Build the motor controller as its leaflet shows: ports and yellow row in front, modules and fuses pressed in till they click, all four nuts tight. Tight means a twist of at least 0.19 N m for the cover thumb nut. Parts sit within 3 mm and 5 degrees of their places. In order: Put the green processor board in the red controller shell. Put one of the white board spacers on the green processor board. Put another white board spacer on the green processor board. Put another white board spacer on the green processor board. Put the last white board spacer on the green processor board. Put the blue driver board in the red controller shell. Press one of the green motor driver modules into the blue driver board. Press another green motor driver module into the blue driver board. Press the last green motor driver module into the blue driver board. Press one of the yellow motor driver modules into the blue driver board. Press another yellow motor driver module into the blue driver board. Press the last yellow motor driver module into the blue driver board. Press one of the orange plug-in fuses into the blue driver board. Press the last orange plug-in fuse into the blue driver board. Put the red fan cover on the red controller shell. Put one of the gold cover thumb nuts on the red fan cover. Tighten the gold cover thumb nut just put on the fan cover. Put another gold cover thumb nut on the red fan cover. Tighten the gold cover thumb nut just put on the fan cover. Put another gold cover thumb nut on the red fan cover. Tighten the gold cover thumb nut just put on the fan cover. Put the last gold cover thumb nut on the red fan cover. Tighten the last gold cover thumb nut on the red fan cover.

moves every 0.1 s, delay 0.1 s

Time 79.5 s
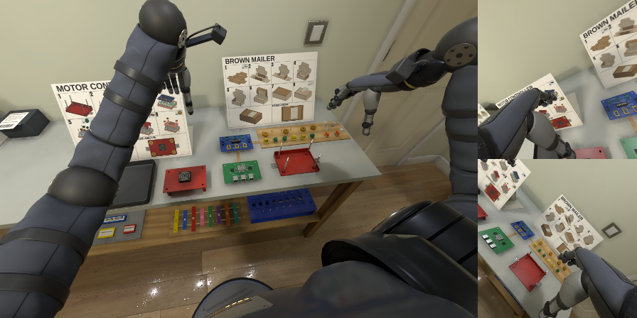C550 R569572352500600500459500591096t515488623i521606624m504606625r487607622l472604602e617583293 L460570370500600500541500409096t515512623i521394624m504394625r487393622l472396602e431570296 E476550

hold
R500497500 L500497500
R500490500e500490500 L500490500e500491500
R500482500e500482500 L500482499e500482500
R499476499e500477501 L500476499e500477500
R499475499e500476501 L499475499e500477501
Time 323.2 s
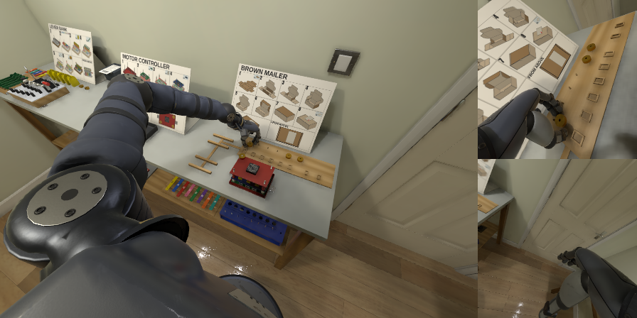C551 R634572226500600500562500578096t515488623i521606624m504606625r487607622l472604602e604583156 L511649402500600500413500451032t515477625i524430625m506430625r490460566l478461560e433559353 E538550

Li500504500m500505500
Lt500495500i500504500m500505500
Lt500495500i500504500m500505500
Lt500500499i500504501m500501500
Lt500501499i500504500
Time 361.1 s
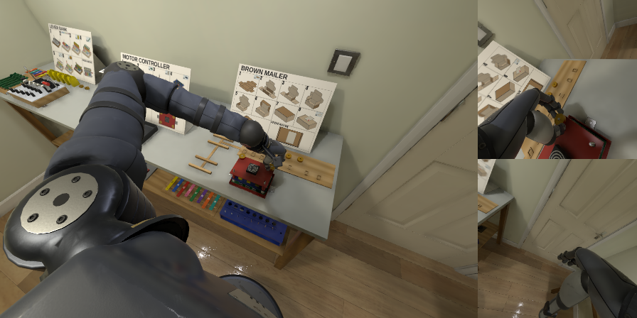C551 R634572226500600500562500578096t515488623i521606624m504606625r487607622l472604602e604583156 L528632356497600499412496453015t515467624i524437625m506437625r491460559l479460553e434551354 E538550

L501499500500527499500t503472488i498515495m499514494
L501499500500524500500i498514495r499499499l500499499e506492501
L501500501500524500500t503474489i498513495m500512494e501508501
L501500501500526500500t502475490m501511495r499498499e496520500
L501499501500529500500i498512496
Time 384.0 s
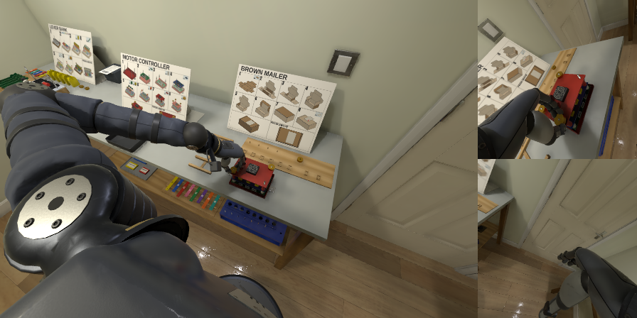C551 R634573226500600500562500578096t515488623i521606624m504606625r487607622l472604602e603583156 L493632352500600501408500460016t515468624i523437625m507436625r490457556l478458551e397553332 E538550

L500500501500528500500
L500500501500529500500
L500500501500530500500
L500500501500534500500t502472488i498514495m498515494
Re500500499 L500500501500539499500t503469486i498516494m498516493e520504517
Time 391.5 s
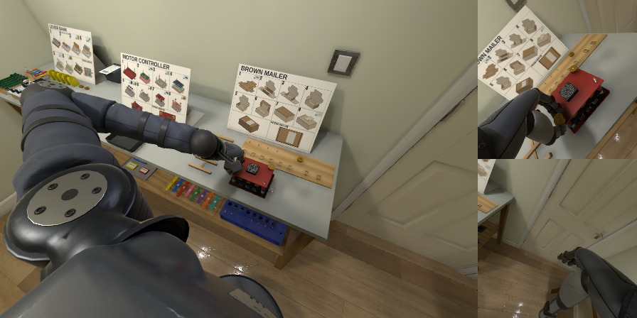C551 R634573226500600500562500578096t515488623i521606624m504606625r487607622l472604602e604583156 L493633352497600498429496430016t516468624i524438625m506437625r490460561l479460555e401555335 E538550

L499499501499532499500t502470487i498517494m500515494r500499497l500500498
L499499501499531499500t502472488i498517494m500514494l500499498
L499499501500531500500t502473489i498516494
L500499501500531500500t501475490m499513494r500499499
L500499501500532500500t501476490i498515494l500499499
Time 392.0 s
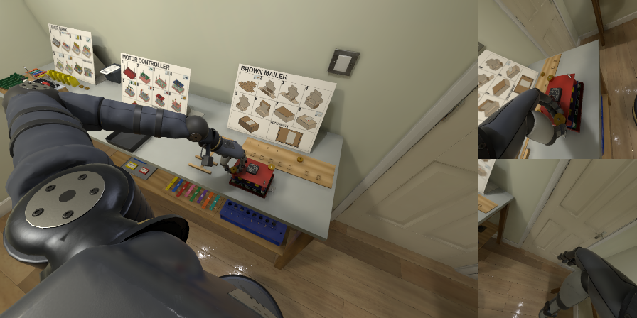C551 R634573226500600500562500578096t515488623i521606624m504606625r487607622l472604602e603583156 L493632353497600500401497484016t516468624i524437626m506436625r490459557l479459552e398554333 E538550

L500499501499536500500t501477491i498514495m500512495r500499499e515498515
L501499501499540500500r499499499
L501499501499544500500t501475490i497515495m500513494r499499499
L501499500500548500500e532499524
L501499500500552500500
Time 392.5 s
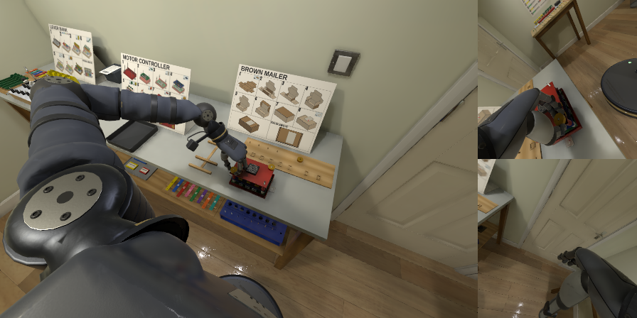C551 R634573226500600500562500578096t515488623i521606624m504606625r487607622l472604602e603583156 L493633353498600502413497550016t516468624i525438625m507436625r490458556l478458551e407554340 E538550

L501499500499554501500
L501499500499554501500
L501499500500554501500e544500519
L501499500500554501500
L501499499500554501500e541497513
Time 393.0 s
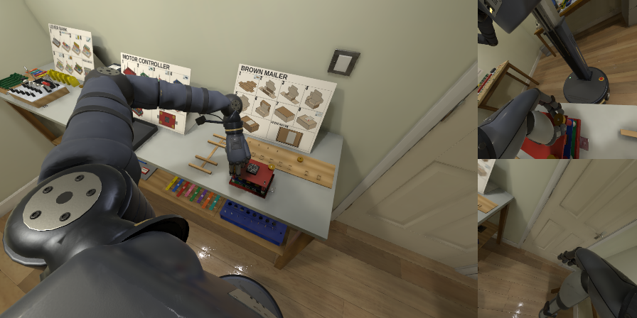C551 R634573226500600500562500578096t515488623i521606624m504606625r487607622l472604602e604583156 L493633353501600503491497600016t516469624i524438625m506437625r490458556l478458551e427554351 E538550

L501499499500554501500
L501499499501555501500e531496507
L500499499501555501500
L500499499501554501500e522493504
L501499499500544501500
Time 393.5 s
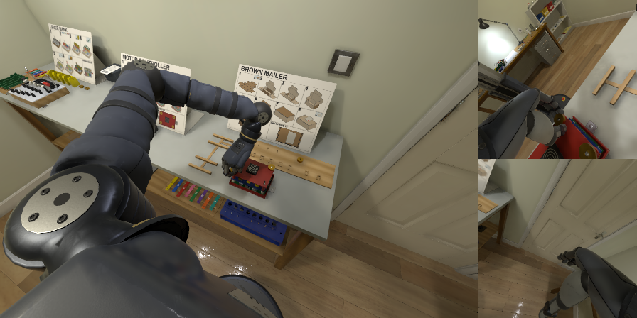C551 R634573226500600500562500578096t515488623i521606624m504606625r487607622l472604602e603583156 L493633353503600502579496562016t516469624i524438625m506437625r490458556l478458551e443553356 E538550

L501499499500524501500
hold
hold
hold
L500499500500499501500t500485495i498508497m500507497
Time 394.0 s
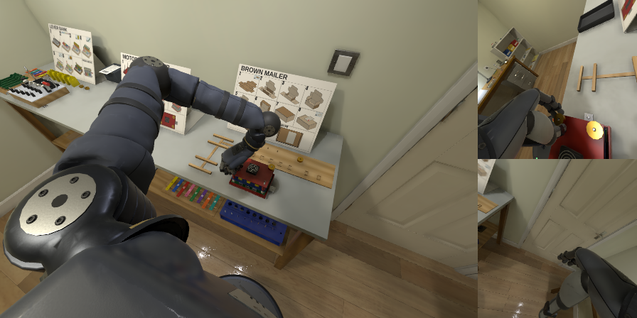C551 R634573226500600500562500578096t515488623i521606624m504606625r487607622l472604602e604583156 L494633353503600500597497526016t516469624i524438625m506437625r490458556l478458551e448551356 E538550

L500499500500497500500t500499500i500501500m500501500
L500499499500495500500t500501500i500499500m500499500
L500499500500491500500t500502500i500498500m500498500
L500499500500474500500t500503500i500496500m500497500
L500499500500457500500t500505500i500494500m500495500r500501502l500501501e486504498
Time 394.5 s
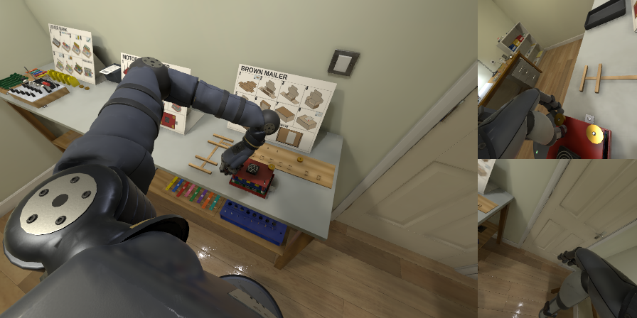C551 R634573226500600500562500578096t515488623i521606624m504606625r487607622l472604602e604583156 L493633353503600501593497537021t515471624i525436626m507434625r490458556l478458551e447552357 E538550

L500500500500448500500i499494500m500495500r500501504l500501504
L499500501500447500500i499497500m500498500l500501503e474503495
L499500501500447500500t500501500r500501506l501501505
L499500500500447500500i500501500e466500491
L499500500500446500500r500500504l500500503
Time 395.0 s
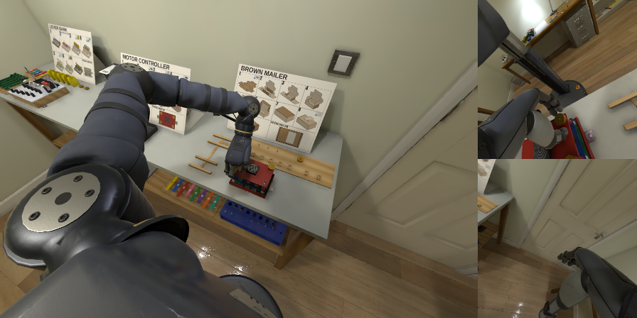C551 R634573226500600500562500578096t515488623i521606624m504606625r487607622l472604602e603583156 L493632353500600503524497597031t515476624i524430626m507430625r490459562l478460555e436554354 E538550

L499499500500446499500r500500502l500500502
L499500500500447499500r500500502l500500502
L499500500500447499500e458496479
L499500500500447500500r500500502
L500499499501448500500
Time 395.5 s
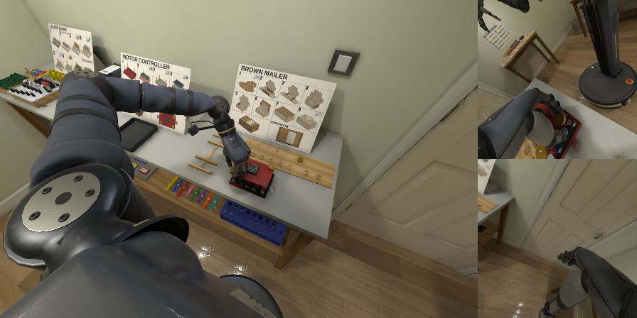C551 R634573226500600500562500578096t515488623i521606624m504606625r487607622l472604602e604583156 L493632353497600502432497573030t515476624i524431626m507430625r490459565l478460559e416554346 E538550

L500500498501453499500l501501501
L499499499501458499500
L499500499500462500500
L500500499500465500500
L501500499500468499500
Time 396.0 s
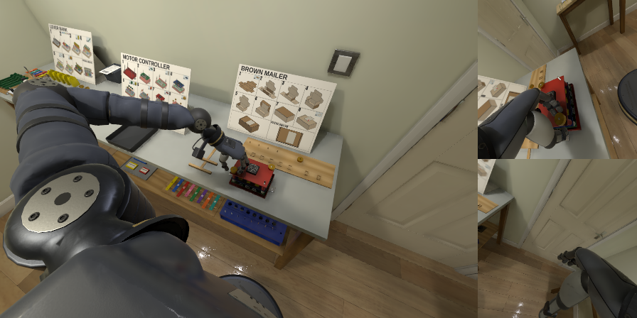C551 R634573226500600500562500578096t515488623i521606624m504606625r487607622l472604602e604583156 L493632353496600499400496502030t515476624i524431626m507430625r490459566l479461560e401553336 E538550

L501500499500469499500
L500500499500468500500
L500499500500467500500
L500499500501467500500
L501500500501464500500
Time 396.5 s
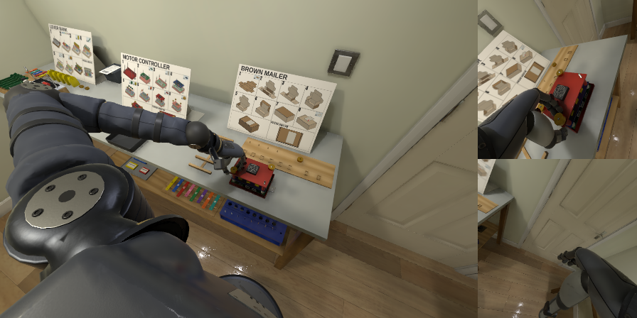C551 R634573226500600500562500578096t515488623i521606624m504606625r487607622l472604602e604583156 L493632352497600498416497446030t515476624i524431626m507430625r490459567l479461560e398554333 E538550

L501500501500459500500
L501500501500454500500e529504525
L501500500500450500500
L501500500500447501500
L500501500500446501500
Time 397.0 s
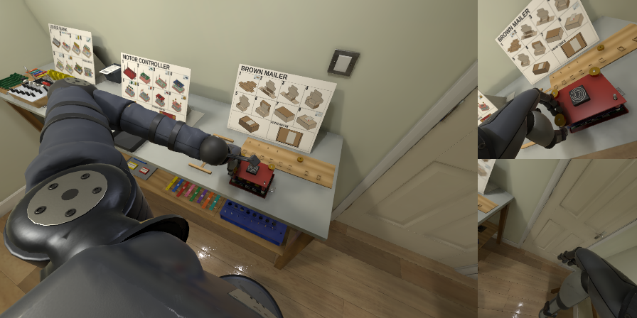C551 R634573226500600500562500578096t515488623i521606624m504606625r487607622l472604602e604583156 L493632352501600497481497402030t515476624i524431626m507430625r490459567l479461560e410556343 E538550

L500501500500452501500e547509522
L500501499500472502500
hold
hold
hold
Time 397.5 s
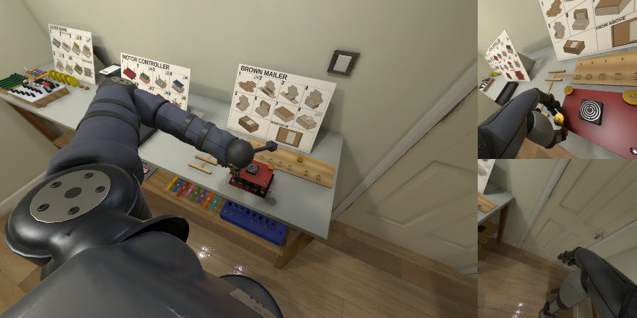C551 R634573226500600500562500578096t515488623i521606624m504606625r487607622l472604602e603583156 L493632352501600498534497406030t515476624i524431626m507430625r490459567l479461560e428560351 E538550

Lt500495500i500506500m500505500
L500500501500501500500
L500500500500502500500i500506500m500505500
L500499500500502500500t500496500i500505500m500505500
L499500500500503500500t500496500i500502500m499500500
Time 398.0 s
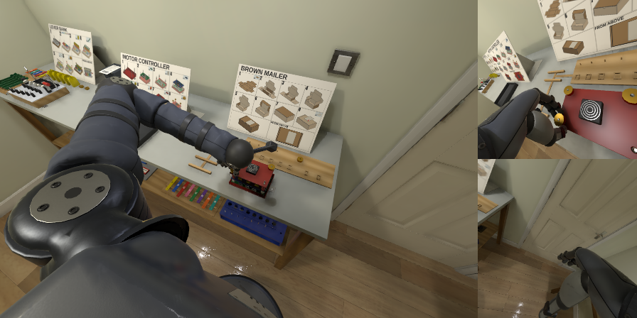C551 R634573226500600500562500578096t515488623i521606624m504606625r487607622l472604602e603583156 L493632352501600497532497405021t515472624i524436626m507435625r490459567l479461560e427560351 E538550

L500500500500508500500t500500499i499503499m500501499
L500500499499526500500t501485495i498509497m500507497r500500498l500500499
L500500500499543500500t502471488i497516494m500514494r500500497l500500497
L498499499500552499500t503465484i497519492m499517492l501500497
L498499499500553499500t504462482i497520492m499518492r500500497
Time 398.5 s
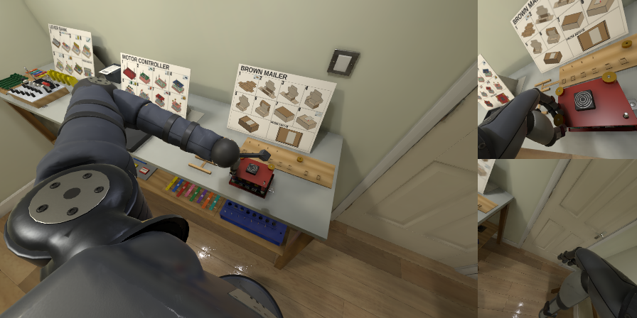C551 R634573226500600500562500578096t515488623i521606624m504606625r487607622l472604602e603583156 L493633352499600496488496401016t516469624i523439625m507437625r490460564l479461558e418558347 E538550

L498499500500551499500m499518491r500500497l501499497
L498499500500547499500t503464482i497520491
L498499500500542499500t502466483i497519492m498518492r500500497
L498499500500537499500t502469486i496517493m498516493r500500497l500500498
L499499501500533499500t502472488i496515494m498515493l500500498
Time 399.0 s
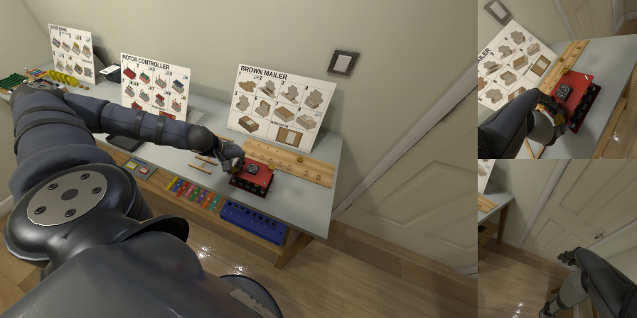C551 R634573226500600500562500578096t515488623i521606624m504606625r487607622l472604602e603583156 L493633352497600498417496444015t516468623i525439625m507436625r490460561l479460554e400554334 E538550

L499499501500531500500t501475490i496514495m499514494r500499497l500500498
L499499502500531500500t501476490i498514495l500499498
L499499502500532499500t501477491m499513494r500499498
L500499502500532499500m499513495r500499499
L500499502500535500500r500499499l500499499e514498514
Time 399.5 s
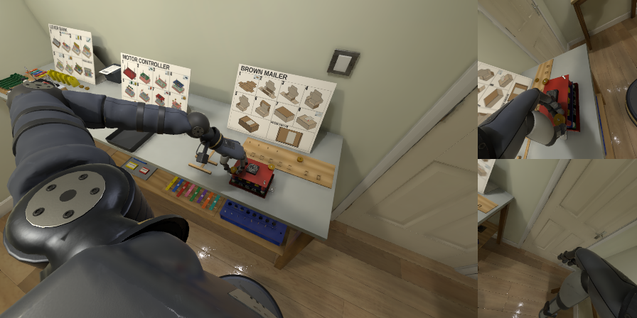C551 R634573226500600500562500578096t515488623i521606624m504606625r487607622l472604602e603583156 L493633352497600500400497499016t516468624i524438625m507436625r490459557l478459551e399554334 E538550

L500499502500539500500t500476490m499513494
L500499502500542500500
L501499501499547500500t500475490i497515495m499514494r499499499e530500523
L501499501499552500500t501474489i497516494
L501499502500554500500t501473489m499515494
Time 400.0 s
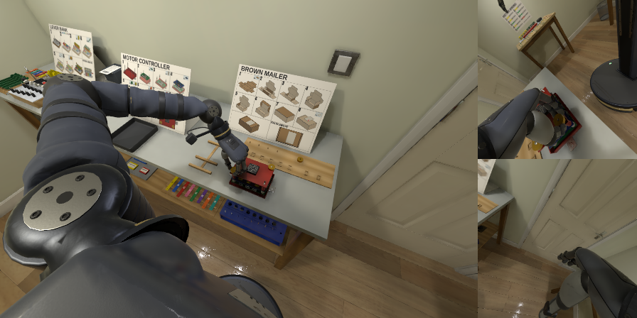C551 R634573226500600500562500578096t515488623i521606624m504606625r487607622l472604602e604583156 L493633353498600502427497569016t516468623i524438625m507436625r490458556l478458551e410554342 E538550

L502499501500554500500e542499522
L502499501500554500500i497515494
L502499500500555501500m499514494
L502499500500555501500t501474490i497514495e540498513
L502499500500554501500
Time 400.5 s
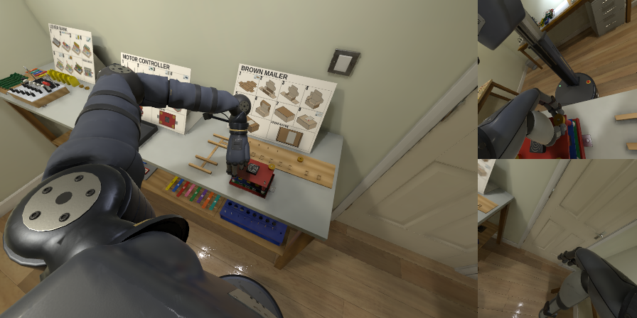C551 R634572226500600500562500578096t515488623i521606624m504606625r487607622l472604602e604583156 L493633353501600503517497598016t516469624i524439625m507437625r489457556l478458551e431554353 E538550

L502499499500554500500
L501499499500554500500t500475490m499513494e527494506
L501499499500554501500
L502499499501548501500i498513495
L502499498500528501500
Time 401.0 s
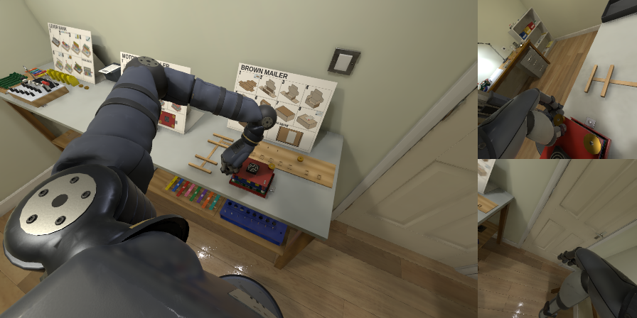C551 R634572226500600500562500578096t515488623i521606624m504606625r487607622l472604602e604582156 L493632353503600501591497541016t516469624i524439625m507437625r489457556l478458551e445551356 E538550

L501498498500510500500
hold
hold
L501499499500499500500t500483494i498508497m499509496
L501499499500498500500t500496499i499502499m500502499
L500498499500495500500t500501500i500499500m500499500
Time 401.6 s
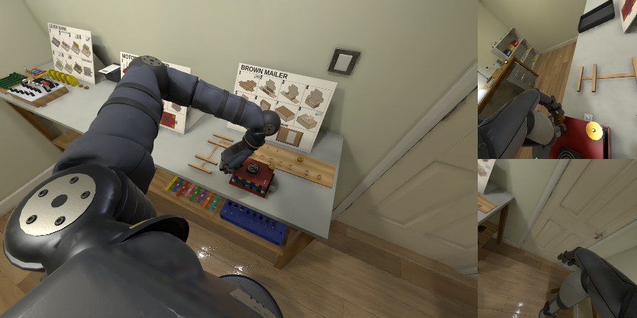C551 R634572226500600500562500578096t515488623i521606624m504606625r487607622l472604602e604582156 L493632353503600500596497526016t515469624i525439625m507436625r489457556l478458551e447551356 E538550

L500499499500490500500t500503500i500498500m500498500
L500499499500474500500t500503500i500497500m500497500e494502499
L500499499500457500500t500505500i500494500m500495500r500500501l500500501
L500500500500448500500i499493500r500500503l500501504e482504497
L499501500500447500500m499498500r500501504l501503504
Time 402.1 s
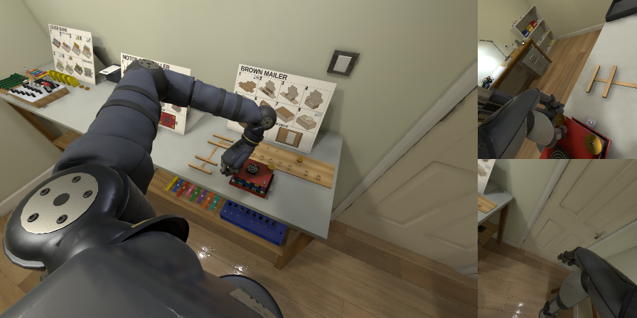C551 R634573226500600500562500578096t515488623i521606624m504606625r487607622l472604602e603583156 L493632353503600502580497560025t515473624i525434625m507432625r489457556l478458551e444553356 E538550

L500499501500447500500i499498500r500502507l500501504
L499499501500447500500i500501500r500501504l500500502e467502491
L499500501500446499500i500501500r500499503l500500502
L499500500500446499500r500500502l501500502e460499485
L499500500500447499500
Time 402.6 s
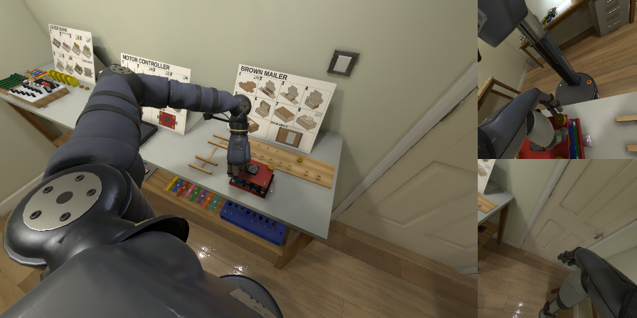C551 R634573226500600500562500578096t515488623i521606624m504606625r487607622l472604602e603583156 L493633353499600503494497600031t515476624i524430625m506430625r490459563l478460556e428555352 E538550

L500499500500447499500l501500502
L499499499500447499500r500500502
L499499499500448499500
L500499499501453499500r500501501l500500501
L500500499501458500500
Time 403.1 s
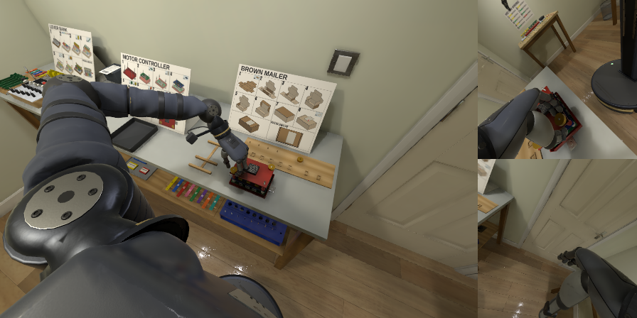C551 R634573226500600500562500578096t515488623i521606624m504606625r487607622l472604602e604583156 L493632353497600501414497551031t515476624i524430625m506430625r490459566l479460558e408554341 E538550

L500500499500462500500l500501501
L500500499500465500500
L500500499500468500500
L500500499500469499500
L500500499500468499500
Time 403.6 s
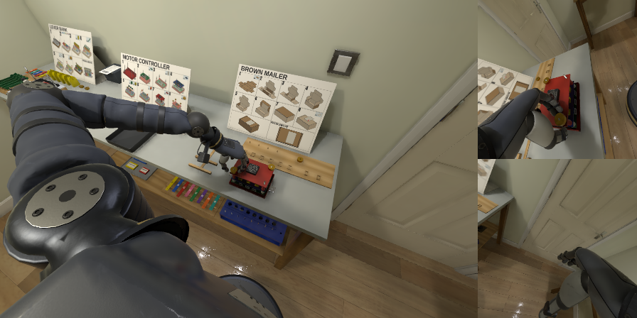C551 R634573226500600500562500578096t515488623i521606624m504606625r487607622l472604602e604583156 L493633353496600499401496485031t515476624i524430625m506430625r490460566l478461560e399554333 E538550

L501499499500467500500
L501499500500467501500
L501499501501464500500
L500500501501459500500e519504517
L500500500500454500500
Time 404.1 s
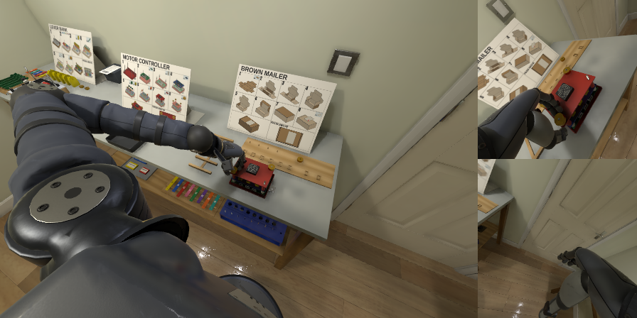C551 R634573226500600500562500578096t515488623i521606624m504606625r487607622l472604602e603583156 L493632352498600497428496431031t515476624i524430625m506430625r490460566l478461560e400555335 E538550

L501500501500450500500e541506530
L501501500500447501500
L501500501500446501500
L500500500500452501500
L500500499500472502500
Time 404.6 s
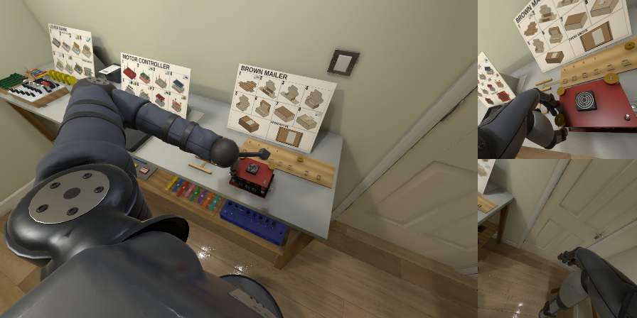C551 R634573226500600500562500578096t515488623i521606624m504606625r487607622l472604602e604583156 L493632353502600497510496401031t515476624i524430625m506430625r490460566l478461560e420559348 E538550

hold
hold
L499500500500500500500
hold
hold
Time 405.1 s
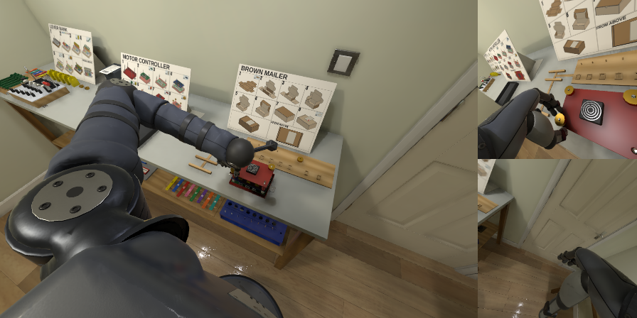C551 R634572226500600500562500578096t515488623i521606624m504606625r487607622l472604602e604583156 L493632353501600497534497406031t515476624i524430625m506430625r490460566l478461560e427561351 E538550

Lt500495500i500505500m500505500
L500500500500501500500t500491500
L500500500500502500500i500505500m500505500
L500500500500502500500t500497500i500505500m500505500
L500500500500504500500t500501500i500503500m500501500
L499500500500509500500t501486496i499507498m500507497r500499499l501500499
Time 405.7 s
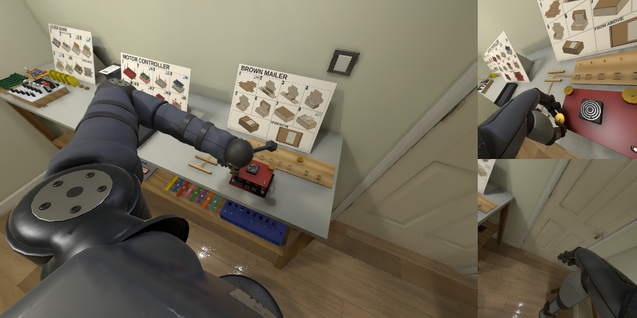C551 R634573226500600500562500578096t515488623i521606624m504606625r487607622l472604602e604583156 L493632353501600497532497405020t515470624i524435626m506435626r490460566l478461560e427561351 E538550

L499501500500525500500t503470488i497513495m499513494r500500497l501500497e479492491
L500500500500542500500t505460480i497519492m499518491
L499499500500552500500r500500497
L499499500500554500500t504462481i497519492m500519491r500500497l501499497
L499499501500551499500t503463481
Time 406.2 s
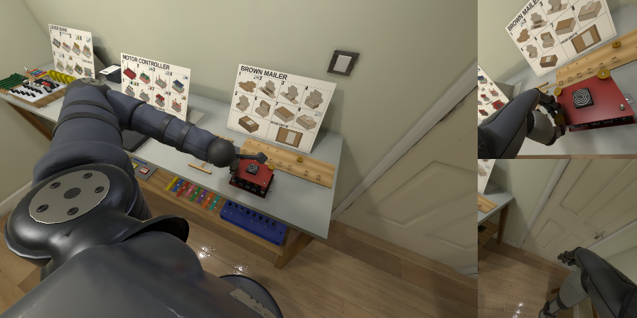C551 R634573226500600500562500578096t515488623i521606624m504606625r487607622l472604602e603583156 L493632352499600497478497402015t517468624i525438625m505437625r490460563l479461557e413557344 E538550

L500500501500547499500t502464483i496518493m500518492r500500497
L499499500500542499500t502466484i497517493m499517492r500499497l500500498
L499499500500537499500t501468485i497516494m499516493l500500498
L500500501499534499500t501471487i497515494m499515493r500499497l500500498
L500499501500532500500t501473489i497513495m500514494l500499498
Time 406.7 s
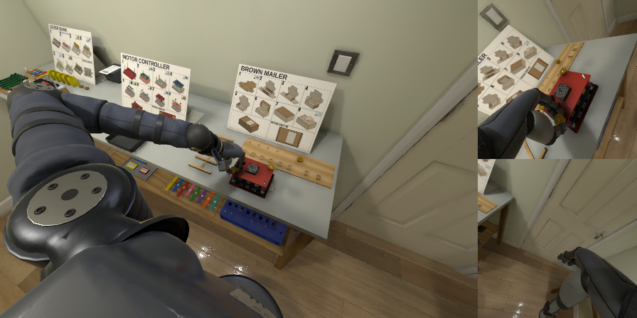C551 R634573226500600500562500578096t515488623i521606624m504606625r487607622l472604602e603583156 L493632352497600498414497450015t516468624i524438625m506436625r490459559l479460553e398554333 E538550

L500499501500532500500t501474490i498513496m500513495r500499498
L500500501500532500500t500475490
L500500501499532499500r500499499l500499499
L500500501499535500500e514498514
L501499501500539500500r499498499
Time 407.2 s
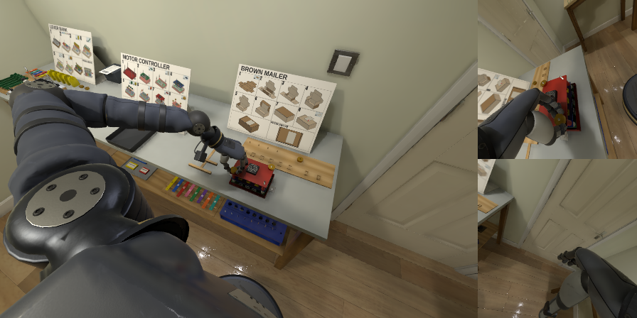C551 R634573226500600500562500578096t515488623i521606624m504606625r487607622l472604602e603583156 L493632353497600500400497506016t516468624i524437625m506436625r490458556l478459551e400554335 E538550

L501500501500543500500
L501500501499548500500e532501524
L501499501499552500500
L501499501500554500500
L501500500500555501500e543501522
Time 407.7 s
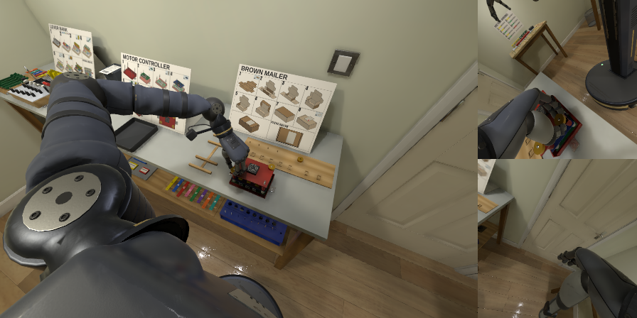C551 R634573226500600500562500578096t515488623i521606624m504606625r487607622l472604602e604583156 L493632353499600502436497577016t516468624i524438625m506436625r490457556l478458550e414554345 E538550

L501500500500554501500
L501499500500554501500e542499516
L501499500500554501500
L501500499500554501500e536497510
L501500499500554501500
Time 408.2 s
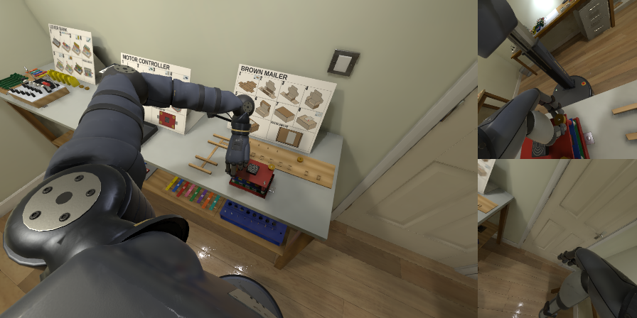C551 R634573226500600500562500578096t515488623i521606624m504606625r487607622l472604602e603583156 L493633353502600503529497596016t516468624i524438625m506436625r490457556l478458550e434555354 E538550

L501499499501555501500e526496505
L500499499501555501500e522493504
L500500499500546501500
L500499499500525501500
hold
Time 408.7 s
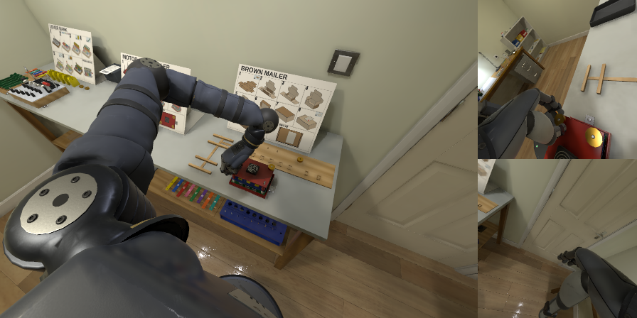C551 R634573226500600500562500578096t515488623i521606624m504606625r487607622l472604602e603583156 L493632353503600500594497533016t515468624i524438625m506436625r490457556l478458550e446552357 E538550

Lt501476491i497512496
hold
hold
Lt500479492i498510496m499511495
L500500499500499500500t500491498i500504499m500505499
L500500499500496500500t500501500i500499500m500499500
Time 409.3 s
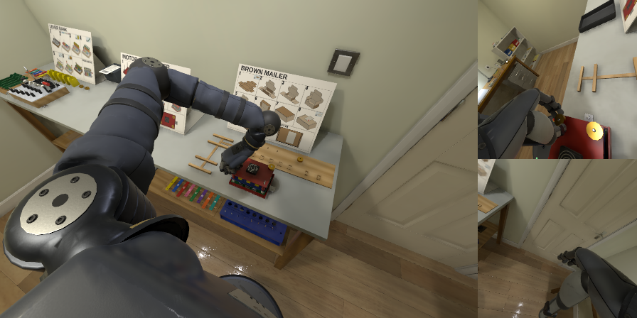C551 R634573226500600500562500578096t515488623i521606624m504606625r487607622l472604602e604583156 L493632353503600500596497527016t515469624i524438625m506436625r490457556l478458550e447552356 E538550

L500500499500490500500t500502500i500498500m500498500
L500500500500474500500t500503500i500497500m500497500
L500500500500457500500t500503500i500496500m500496500e486503498
L500500500500448500500t500505500i500495500m500495500r500502504l500501503
L500500501500447500500t500504500m500498500
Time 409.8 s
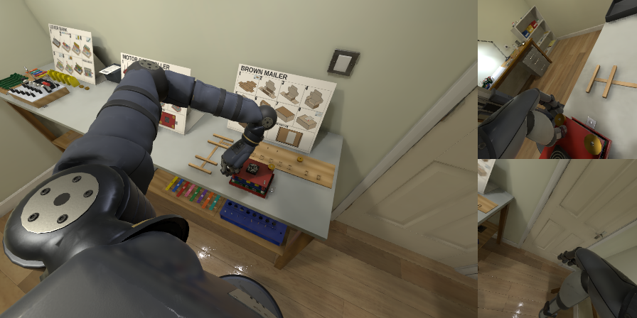C551 R634573226500600500562500578096t515488623i521606624m504606625r487607622l472604602e603583156 L493632353502600501580497560024t515472624i524434625m506433626r490457556l478458550e444553356 E538550

L499500501500447500500i500498500r500502507l501502506e470503493
L499500501500446499500r500500504l501501503
L499499500500446499500r500500504
L499499500500447500500l500500502e460499485
L499500500500447500500r500500502l500500503
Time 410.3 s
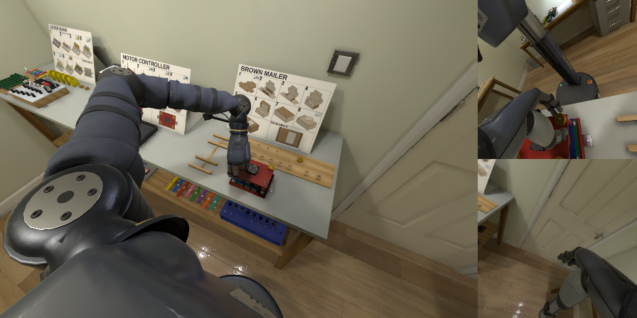C551 R634573226500600500562500578096t515488623i521606624m504606625r487607622l472604602e603583156 L493633353500600503494497600030t515476624i524430625m506431626r490459562l478460556e428555352 E538550

L499500500501446499500r500500502l500500502
L499500500501446499500l501500502
L499500499500448499500r500501501
L499499499500453499500r500501501
L500500499501458500500
